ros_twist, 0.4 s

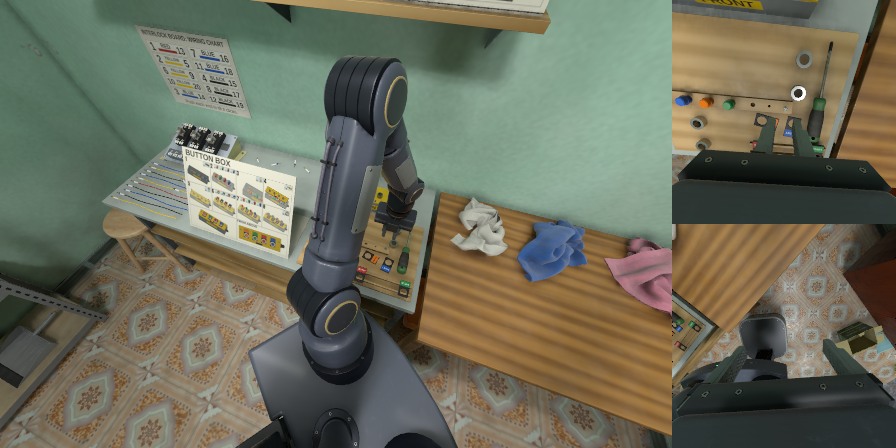R 375 -240 1176, 0 0 -100, 0 -100 0, 110. L 369 338 894, 0 0 -100, 64 -77 0, 23. Base. Head 60 55. Camera 8 62 1558, 29 49 -82, 86 -50 0

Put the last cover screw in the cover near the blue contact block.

right_twist: {linear: {x: 0.001, y: 0.001, z: 0.000}, angular: {x: 0.00, y: 0.00, z: 0.00}}
right_gripper: {position: 0.110}
left_twist: {linear: {x: -0.001, y: -0.011, z: -0.096}, angular: {x: 0.00, y: 0.00, z: 0.00}}
left_gripper: {position: 0.023}
cmd_vel: {linear: {x: 0.000, y: 0.000}, angular: {z: 0.000}}
head: {pan: 0.00, tilt: 0.00}
